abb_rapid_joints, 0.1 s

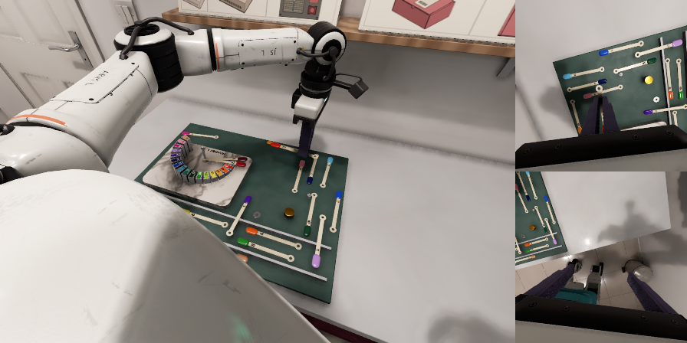R joints 117 42 -79 117 -58 105 -99, 326 -152 301, 0 0 -100, 0 -100 0, 128. L joints 92 43 -92 79 -89 89 -37, 547 281 105, 1 0 -100, -95 -30 -1, 8. Torso joints 393. Base. Camera 128 55 503, 50 48 -72, 69 -73 0
T_ROB_R: MoveAbsJ [117.1,41.9,-79.5,116.9,-58.0,104.9,-98.7], vmax, fine, tool0;
T_ROB_R: g_MoveTo 128.0;
T_ROB_L: MoveAbsJ [91.8,43.3,-91.7,79.1,-89.1,89.4,-36.6], vmax, fine, tool0;
T_ROB_L: g_MoveTo 7.9;
Set_torso [393.0];
Set_base [0.0,0.0,0.0];

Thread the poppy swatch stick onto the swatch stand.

T_ROB_R: MoveAbsJ [117.1,41.8,-79.5,116.9,-58.0,104.9,-98.6], vmax, fine, tool0;
T_ROB_L: MoveAbsJ [91.7,49.7,-91.3,83.9,-88.9,90.2,-10.9], vmax, fine, tool0;
T_ROB_L: g_MoveTo 0.0;
Set_base [0.0,0.1,0.0];
